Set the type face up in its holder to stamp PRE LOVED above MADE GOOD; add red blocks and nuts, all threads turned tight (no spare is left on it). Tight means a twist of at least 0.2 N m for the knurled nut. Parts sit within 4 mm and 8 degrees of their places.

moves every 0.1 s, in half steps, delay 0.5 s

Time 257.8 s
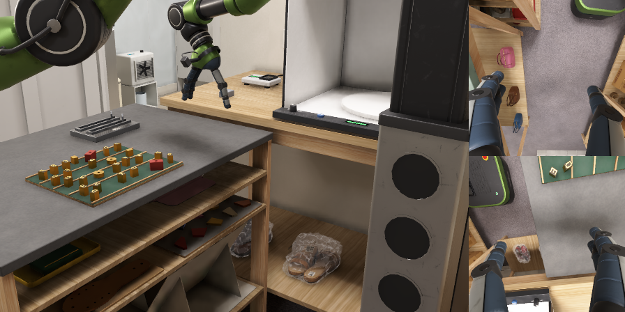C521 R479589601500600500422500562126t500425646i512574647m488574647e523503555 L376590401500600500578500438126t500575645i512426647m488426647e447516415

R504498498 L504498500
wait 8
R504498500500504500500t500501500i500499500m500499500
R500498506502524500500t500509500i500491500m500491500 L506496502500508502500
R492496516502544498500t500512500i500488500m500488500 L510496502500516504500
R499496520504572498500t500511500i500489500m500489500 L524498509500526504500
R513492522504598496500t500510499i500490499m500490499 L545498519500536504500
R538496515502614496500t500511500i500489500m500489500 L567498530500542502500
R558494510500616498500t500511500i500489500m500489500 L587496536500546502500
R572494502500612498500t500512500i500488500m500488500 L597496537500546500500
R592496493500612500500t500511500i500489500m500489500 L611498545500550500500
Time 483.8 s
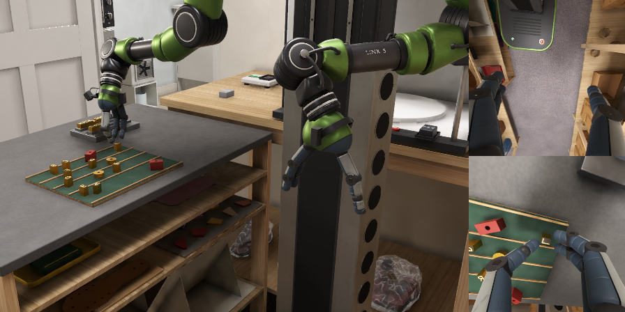C521 R412618604502600506526494596023t500479645i512519647m488519647e478535565 L539597461500600500573500432126t500575645i512426647m488426647e609526491

Rt500501500i500499500m500498500
Rt500503499i500498499m500497499
Rm500496498
Rt500505498i500497499m500495498
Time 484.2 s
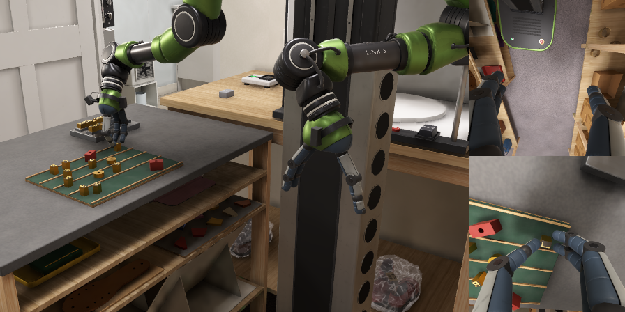C521 R412622605502600506526494596016t500483645i512516647m488515647e477534566 L539597461500600500573500432126t500575645i512426647m488426647e609526491

hold
Rt500504499
hold
R502494500
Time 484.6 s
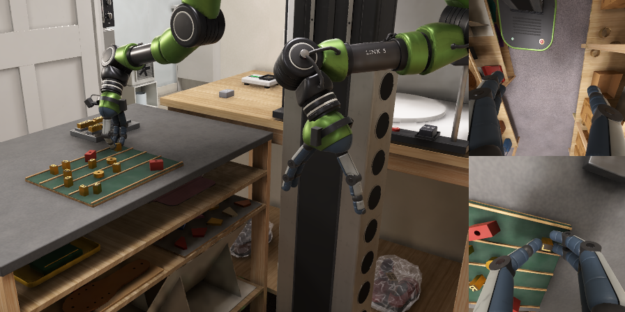C521 R412623605502600506526494596012t500484645i512512646m488514647e477534566 L539597461500600500573500432126t500575645i512426647m488426647e609526491

R502484500
R502468500
R500452500
R498440506500506500500
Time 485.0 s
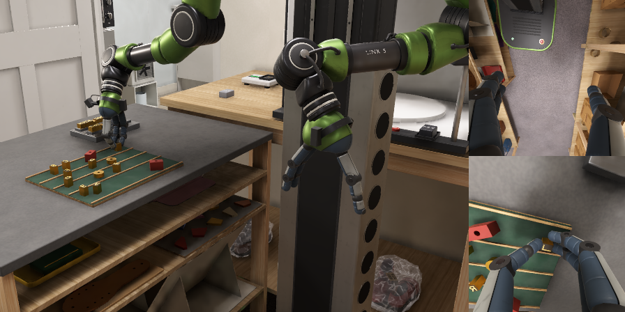C521 R412623605502600506526494596010t500485645i512510645m488514647e477534566 L539597461500600500573500432126t500575645i512426647m488426647e609526491

R496436516498518502500
R489444534496536504500
R483462554492556506500
R474478577492578510500
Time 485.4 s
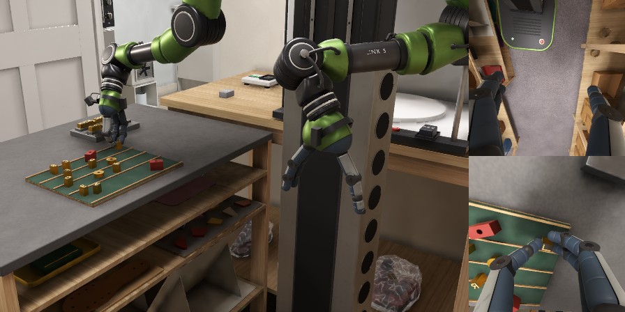C521 R412620605502600506526494596010t500485645i512510645m488514647e478535565 L539597461500600500573500432126t500575645i512426647m488426647e609526491

R471490593492596512500
R465496605494608516500
R463498609496614518500
R465500607499614520500
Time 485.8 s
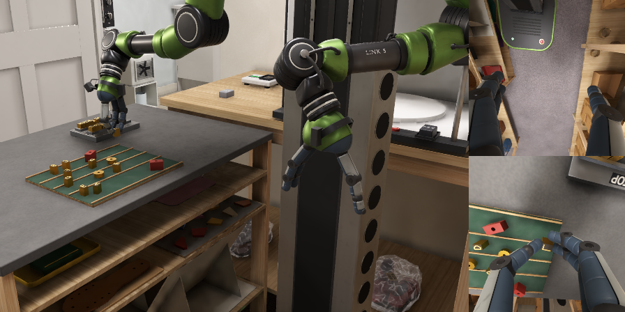C521 R411610608501600504538496592010t500485645i512510645m488514647e479535566 L539597461500600500573500432126t500575645i512426647m488426647e609526491

R467498603502612518500
R471498593504600516500
R474500577506584514500
R480508557506562510500
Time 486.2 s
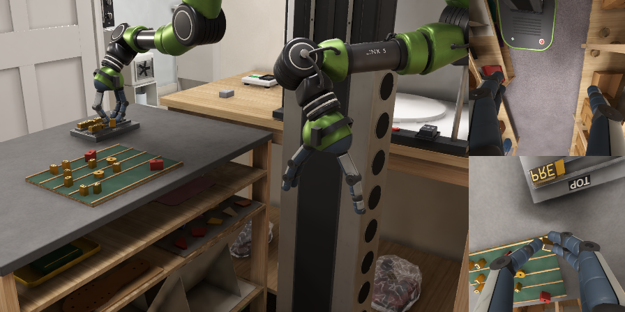C521 R405608624495600501581504559010t500485645i512510645m488514647e477534570 L539597462500600500573500432126t500575645i512426647m488426647e609526491

R487520536506540508500
R494526518504522504500
R498524506
R500516502
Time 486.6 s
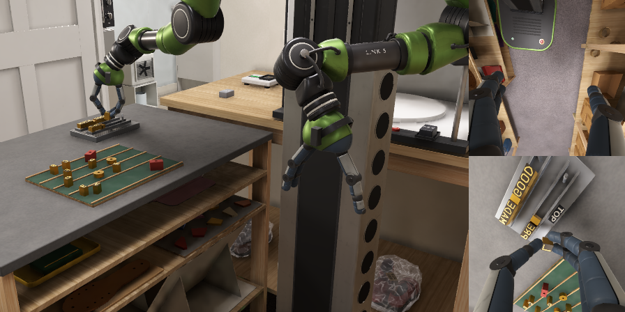C521 R399609641488599506599512500010t500485645i512510645m488514647e476534572 L539597461500600500573500432126t500575645i512426647m488426647e609526491

hold
hold
hold
R502498498
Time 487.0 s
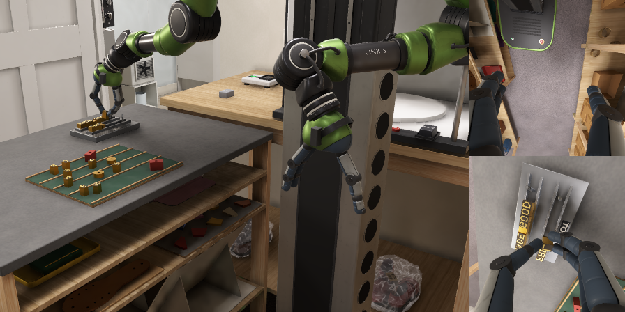C521 R397612647486598512596517477010t500485645i512510645m488514647e474533574 L539597462500600500573500432126t500575645i512426647m488426647e609526491

hold
hold
hold
R500498500500498500500
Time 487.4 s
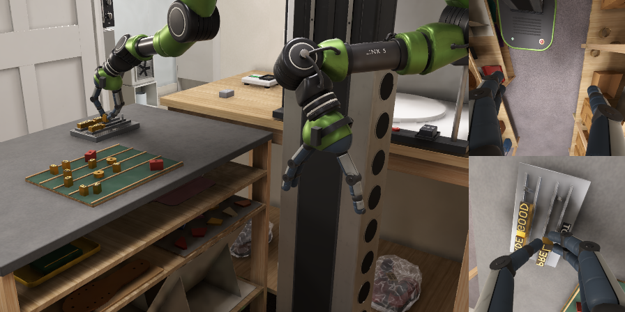C521 R397613647486598512596517476010t500485645i512510645m488514647e474533574 L539597461500600500573500432126t500575645i512426647m488426647e609526491

R498500500500494500500
R498508502
R500516500
R502518500
R502516500
R504512500
R504508498498500500500
R506506496498500498500
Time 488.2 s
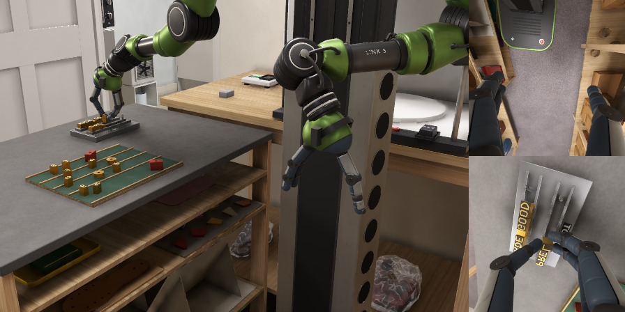C521 R396614647486598512596517479010t500485645i512510645m488514647e473533575 L539597461500600500573500432126t500575645i512426647m488426647e609526491

R504504498496500494500
R498506498492500486500
R494506500485500478500
R490508500481500475500
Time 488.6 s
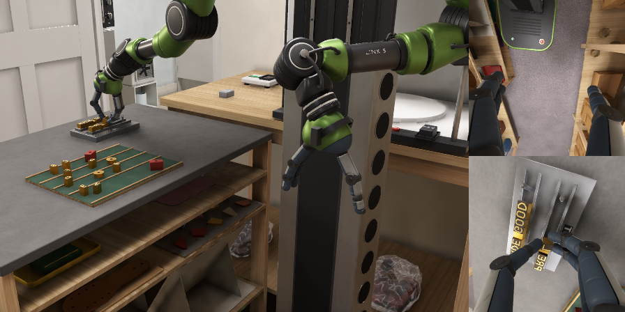C521 R397617648486598512596517479010t500485645i512510645m488514647e472532576 L539597462500600500573500432126t500575645i512426647m488426647e609526491

R490508500481500475500t500502499
R490506498485500478500i500501500
R494502496492500486500
R498500496
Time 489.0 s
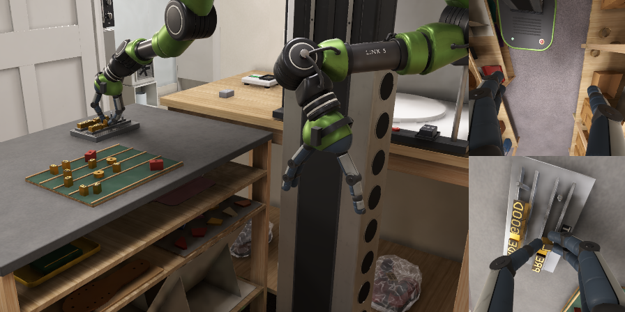C521 R397618647490599508597512479010t500485645i512510645m488514647e469531579 L539597461500600500573500432126t500575645i512426647m488426647e609526491

R500500496498500498500
hold
hold
Rt500503499
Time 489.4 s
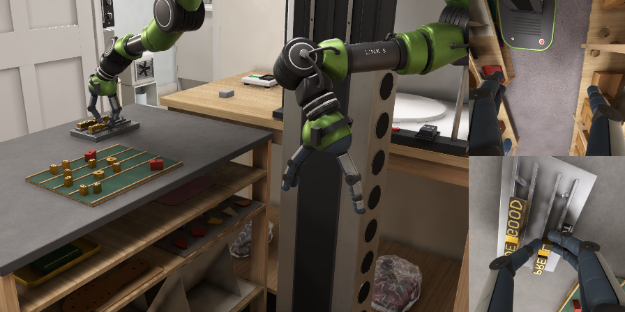C521 R395620647504600499597496478011t500484645i512510645m488514647e462527586 L539597462500600500573500432126t500575645i512426647m488426647e609526491

Rt500504499i500499500
Rt500502500m500497499
Rt500499500i500501500m500499500
Rt500498500i500502500m500501500
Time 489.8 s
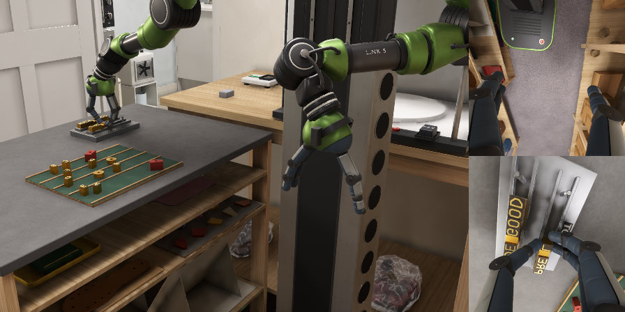C521 R395620647506600497597494478011t500484645i512511646m488514647e461527587 L539597462500600500573500432126t500575645i512426647m488426647e609526491

Rt500497500i500504500m500503500
Rt500497500i500504500m500504500
hold
Rt500499500i500504501m500503500
Ri500504501
hold
Rt500499500i500503501
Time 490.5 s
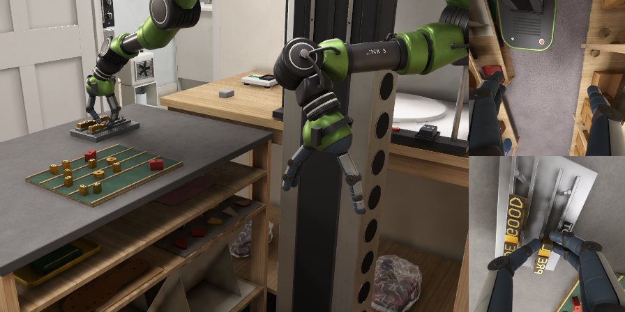C521 R395620647506600497597494478016t500482645i512514645m488516647e461527586 L539597462500600500573500432126t500575645i512426647m488426647e609526491

Ri500502500
hold
Ri500501500
hold
R502496500
R502488500
R502476498
R502460498
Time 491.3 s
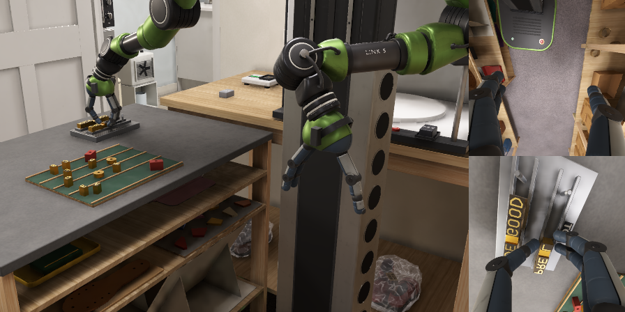C521 R395620647506600497597494478022t500480645i512519646m488519647e461527587 L539597462500600500573500432126t500575645i512426647m488426647e609526491

R502450494500498500500
R501458480500492500500
R501472462500482500500
R502488430500468500500
R501494404500454500500
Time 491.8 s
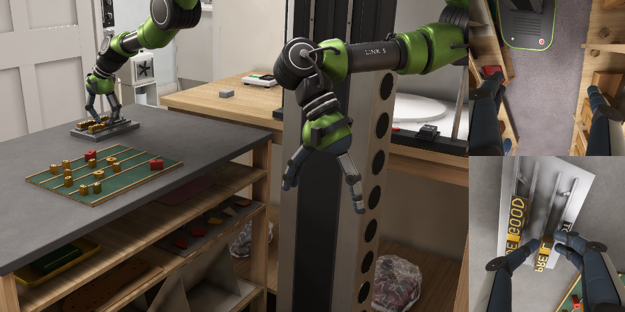C521 R395617647506600497597494478022t500480645i512519646m488519647e462528585 L539597462500600500573500432126t500575645i512426647m488426647e609526491

R502498372500440500500
R502498352500430500500
R502498338500424500500
R501498334500422500500
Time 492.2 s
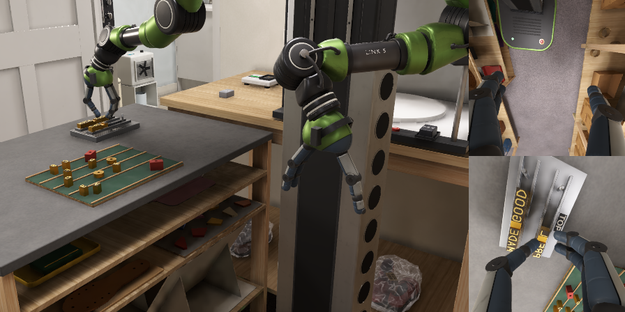C521 R395612642506600498599494487022t500480645i512519646m488519647e466530580 L539597462500600500573500432126t500575645i512426647m488426647e609526491

R501498332498422500500
R503500332498420500500
R503500332498420500500
R503500332498420500500
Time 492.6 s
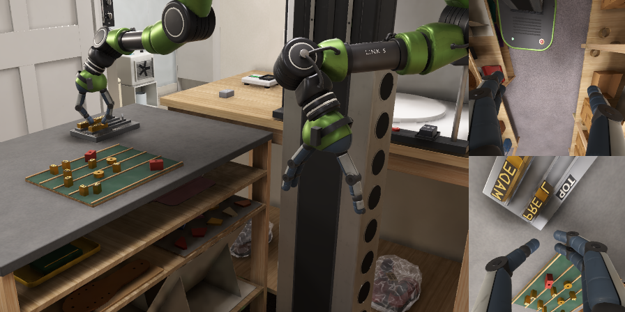C521 R395611619507600501597493524022t500480645i512519646m488519647e473534569 L539597461500600500573500432126t500575645i512426647m488426647e609526491

R501500332498420500500
R501500332498420500500
R502500338498424500500
R502500348498428500500
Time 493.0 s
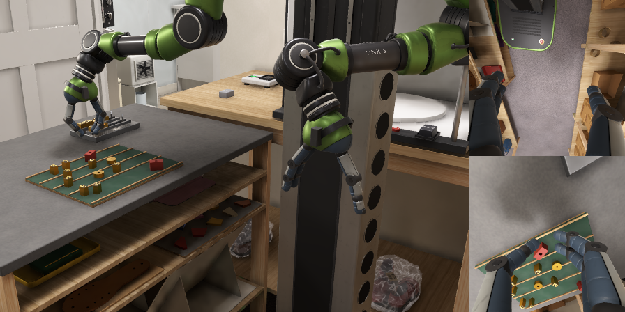C521 R395611587505600505572493569022t500480645i512519646m488519647e480535561 L539597461500600500573500432126t500575645i512426647m488426647e609526491

R500504370498438500500
R499510396496450500500
R500522430496466500500
R501530458498480500500
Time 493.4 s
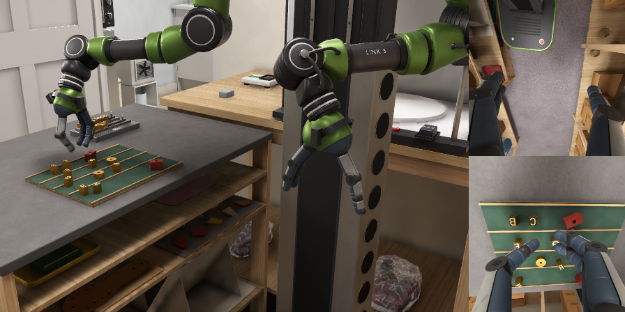C521 R395611562503600507538493592022t500480645i512519646m488519647e483535558 L539597461500600500573500432126t500575645i512426647m488426647e609526491

R501530480
R500522492
R500512500
R500506502
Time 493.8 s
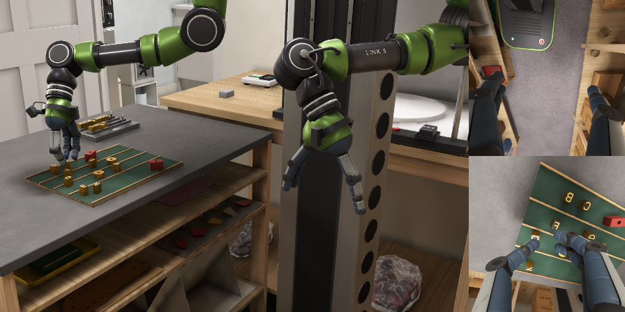C521 R395614542501600507506493600023t500480645i512519646m488519647e480535557 L539597461500600500573500432126t500575645i512426647m488426647e609526491

hold
hold
hold
R502498500
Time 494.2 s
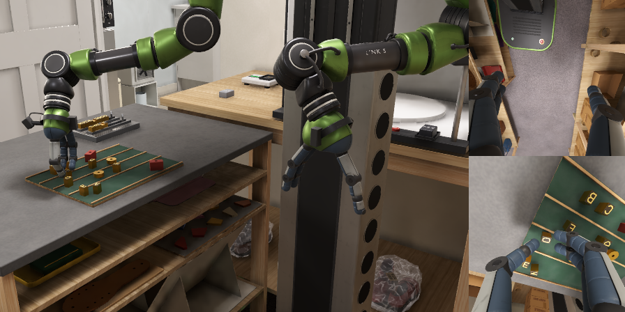C521 R395617540501600507504493600023t500480645i512519646m488519647e478535557 L539597461500600500573500432126t500575645i512426647m488426647e609526491

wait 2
R502504502
R502508502498500502500
R502518502
R502524502t500504500i500496500m500495500
R502524502
R500518500t500504500i500495500m500494500
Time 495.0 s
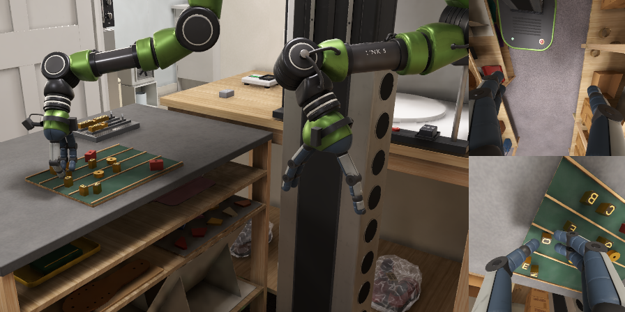C521 R395618541501600507504493600023t500480645i512519646m488519647e478535557 L539597461500600500573500432126t500575645i512426647m488426647e609526491

R500510500t500504500i500495500
Rt500502499i500499499m500498499
Rt500503498i500499499m500496498
hold
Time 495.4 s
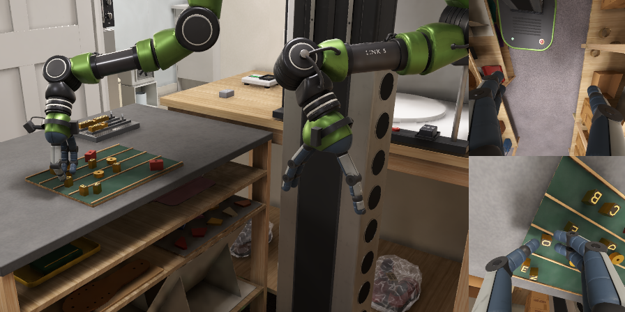C521 R395621541500600506504494600017t500482645i512517646m488516647e477535557 L539597461500600500573500432126t500575645i512426647m488426647e609526491

Rt500504499i500498500m500495499
hold
hold
hold
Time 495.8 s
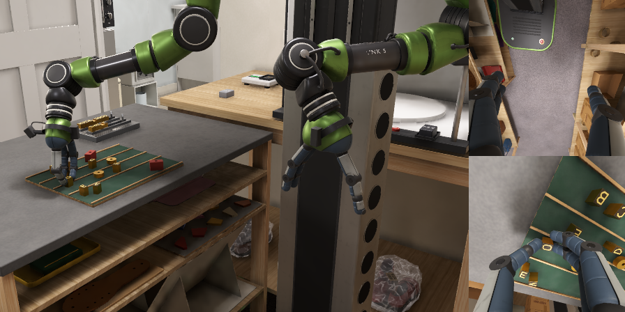C521 R395623541500600506504494600013t500484645i512513646m488514647e476535557 L539597461500600500573500432126t500575645i512426647m488426647e609526491

hold
hold
R502500502
hold
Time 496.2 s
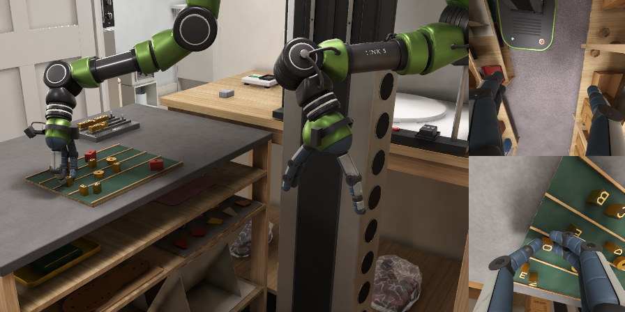C521 R395623541500600506504494600011t500485645i512511646m488514647e476535557 L539597461500600500573500432126t500575645i512426647m488426647e609526491

hold
R502490502
R502478502
R500458502
R502446506500502500500
R503438520500508500500
R505440538498518500500
R504452570496532502500
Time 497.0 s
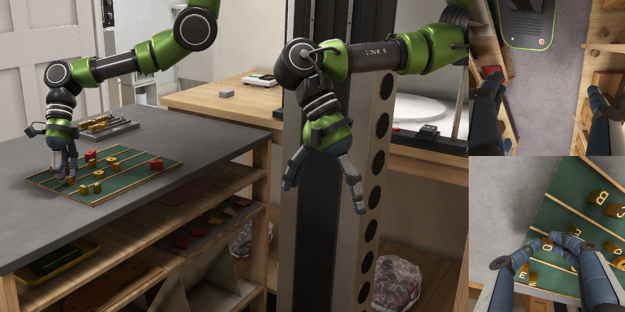C521 R395622541500600506504494600011t500485645i512511646m488514647e477535557 L539597461500600500573500432126t500575645i512426647m488426647e609526491

R503470600494546504500
R506486630494560504500
R506494652492570506500
R508498664494576508500
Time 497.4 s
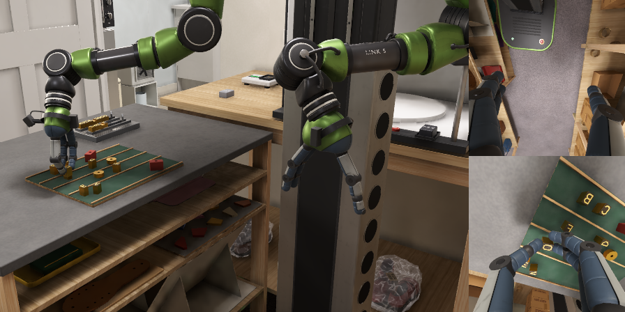C521 R395614543500600506506494600011t500485645i512511646m488514647e481535557 L539597461500600500573500432126t500575645i512426647m488426647e609526491

R509500670494580508500
R509500672496580508500
R507500674498582510500
R507498674500582510500
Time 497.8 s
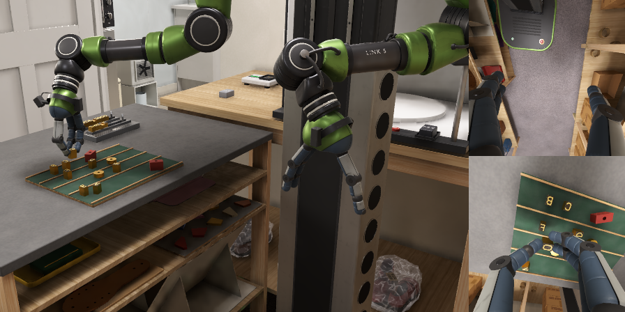C521 R395609560499600502533498594011t500485645i512511646m488514647e485536558 L539597461500600500573500432126t500575645i512426647m488426647e609526491

R507500672500582512500t500502500m500494498
R507500672502582512500
R507500672502580512500
R507498666504578510500t500504499
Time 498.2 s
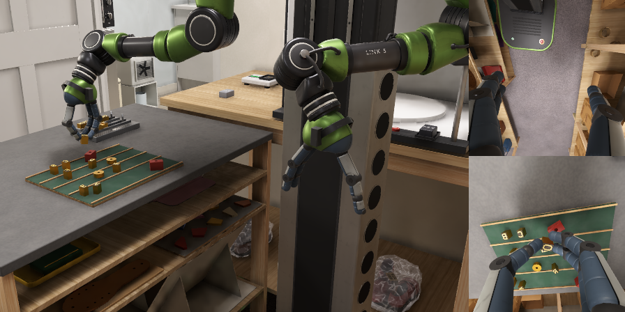C521 R397609588494600499571505570011t500485645i512511646m488514647e485535559 L539597461500600500573500432126t500575645i512426647m488426647e609526491

R506498656504574508500
R506500632506564508500
R503502606506550506500
R502512570504534504500
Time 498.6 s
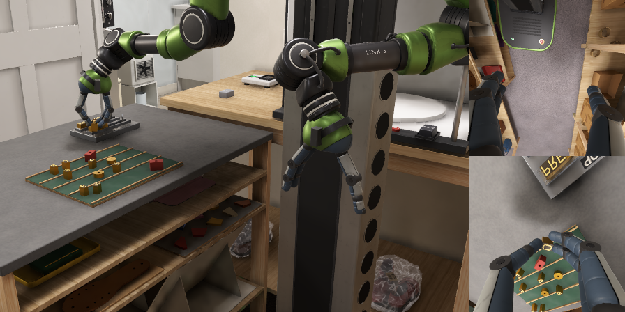C521 R397609620488599503597511524011t500484645i512511646m488514647e481535564 L539597461500600500573500432126t500575645i512426647m488426647e609526491

R501520542504520502500
R500524518
R502520506502504500500
R500512502
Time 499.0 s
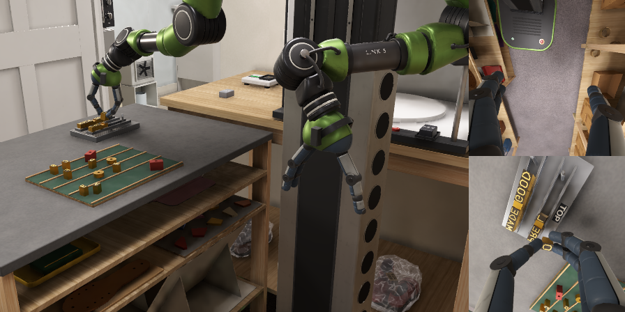C521 R398609642486599509598515489011t500485645i512511646m488514647e476534572 L539597462500600500573500432126t500575645i512426647m488426647e609526491

hold
hold
R502498498
R502498498
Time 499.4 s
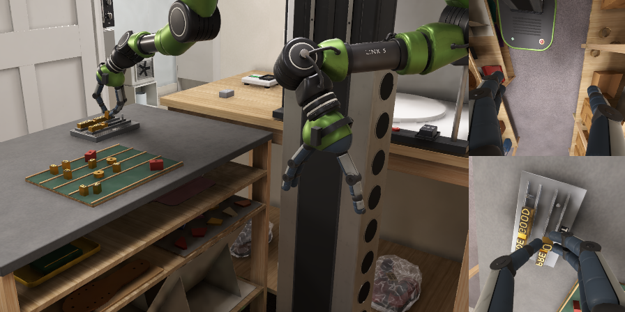C521 R398613650486598512596517477011t500485645i512511646m488514647e474533575 L539597462500600500573500432126t500575645i512426647m488426647e609526491

hold
hold
hold
hold
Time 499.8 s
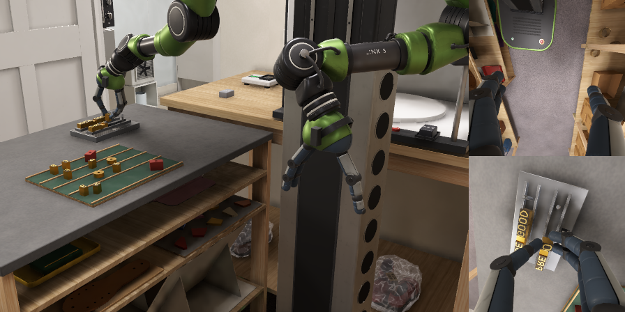C521 R398613650486598513596517477011t500485645i512511646m488514647e473533575 L539597462500600500573500432126t500575645i512426647m488426647e609526491

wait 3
R500506498500498500500
R500514498500496500500
R500518498
R500516498
R502512498
R504508496
R506506496498500498500
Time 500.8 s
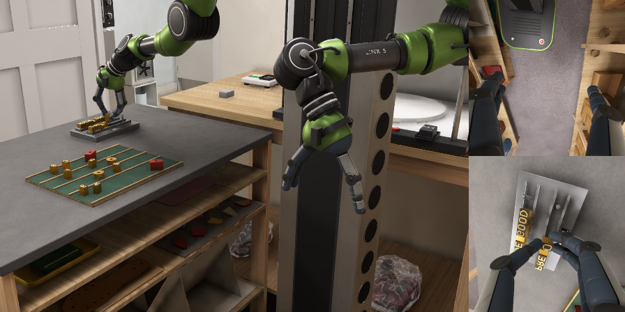C521 R398614650486598513596517478011t500485645i512511646m488514647e473533575 L539597461500600500573500432126t500575645i512426647m488426647e609526491

R504504498496500494500
R500506500492500486500
R494506502485500478500
R490508502481500475500
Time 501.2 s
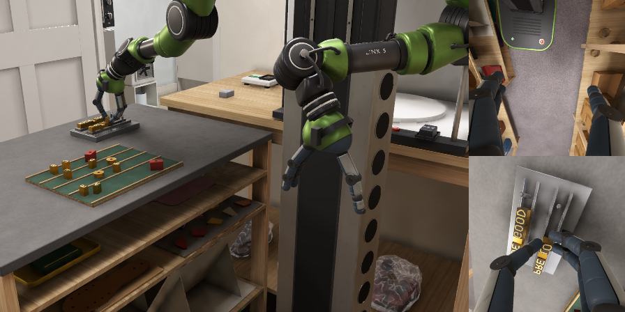C521 R398617650486598512596517479011t500485645i512511646m488514647e473532576 L539597462500600500573500432126t500575645i512426647m488426647e609526491

R490508502481500475500
R492506500485500480500
R494502498492500486500
hold
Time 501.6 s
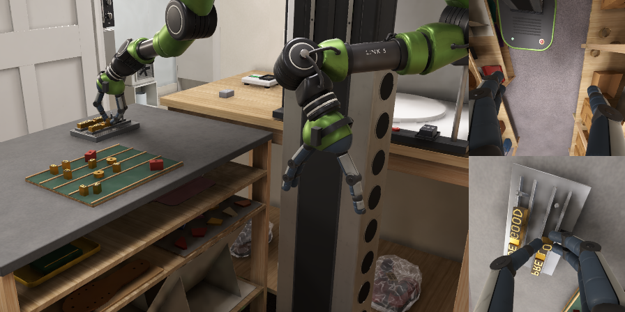C521 R398618649492599508597510478011t500485645i512511646m488514647e470531579 L539597461500600500573500432126t500575645i512426647m488426647e609526491

hold
hold
hold
Rt500503499m500495498
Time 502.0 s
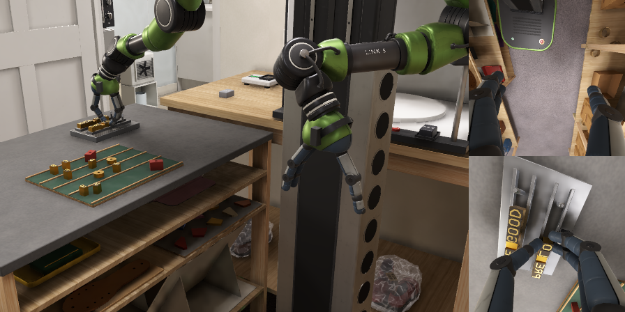C521 R397620650504600500597496478011t500485645i512511646m488514647e463527586 L539597462500600500573500432126t500575645i512426647m488426647e609526491

Rt500501500m500498500
Rt500499500i500501500m500501500
Rt500498500i500503500m500502500
Rt500496500i500504500m500503500
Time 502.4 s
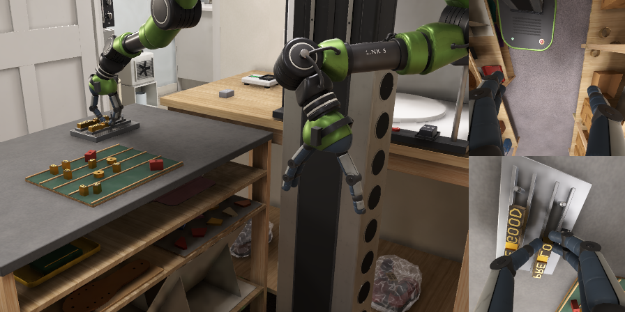C521 R396620650506600499597494478011t500485646i512511646m488514647e462527587 L539597462500600500573500432126t500575645i512426647m488426647e609526491

Rt500496500i500505500m500504500
Rm500504500
Ri500503501
Ri500502501m500501499
Ri500502501
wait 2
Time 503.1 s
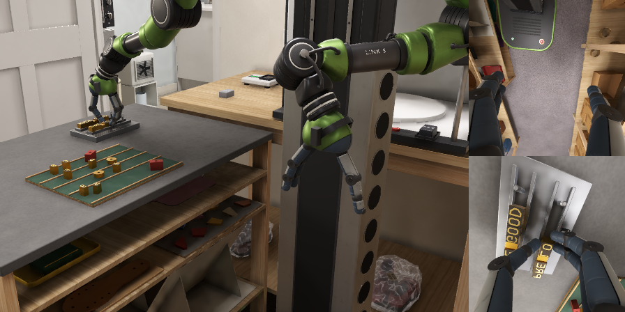C521 R396620649506600499597494478019t500480646i512516646m488518647e462527587 L539597462500600500573500432126t500575645i512426647m488426647e609526491

R502488500
R502476498
R502460498
R502452494500498500500
R503460480500492500500
R507474464500482500500
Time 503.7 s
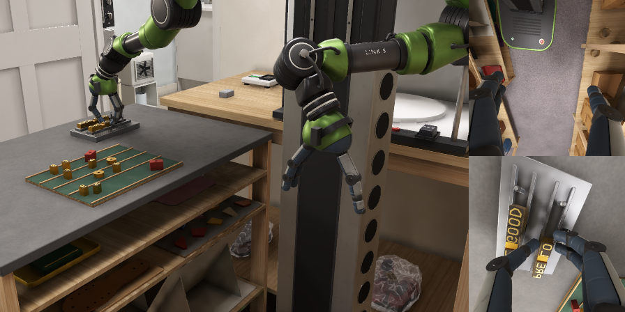C521 R396620649506600499597494478022t500480646i512518647m488519647e462527587 L539597462500600500573500432126t500575645i512426647m488426647e609526491

R512488432500470500500
R515494406500456500500
R521498373500444500500
R524498353498434500500
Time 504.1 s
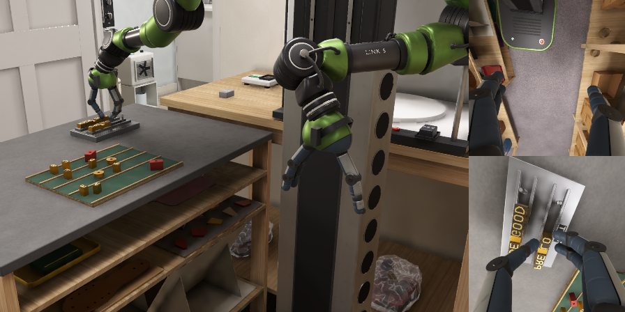C521 R396613649506600499598494479022t500480646i512518647m488519647e464529584 L539597462500600500573500432126t500575645i512426647m488426647e609526491

R528500339498428500500
R527500335498424500500
R527500335498424500500
R527500335498424500500
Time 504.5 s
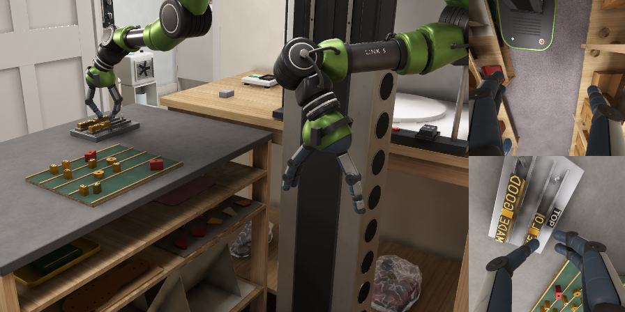C521 R399611635506600501600494501022t500480646i512518647m488519647e471532575 L539597462500600500573500432126t500575645i512426647m488426647e609526491

R527500335498424500500
R527500335498424500500
R527500335498424500500
R527500333498424500500
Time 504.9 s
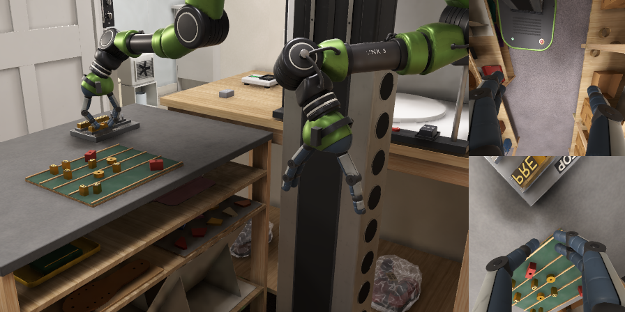C521 R403611604505600504588494548022t500480646i512518647m488519647e482535562 L539597461500600500573500432126t500575645i512426647m488426647e609526491

R525500333498424500500
R525500335498424500500
R526500341498428500500
R524500351498432500500
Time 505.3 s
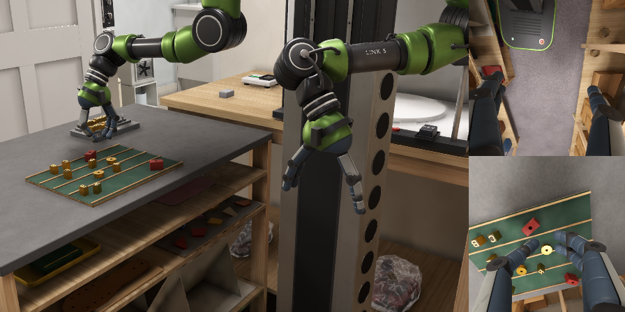C521 R407611580504600505563493577022t500480646i512518647m488519647e493535555 L539597461500600500573500432126t500575645i512426647m488426647e609526491

R521504373498442498500
R517512397498452498500
R510524430498468500500
R505534458498480500500
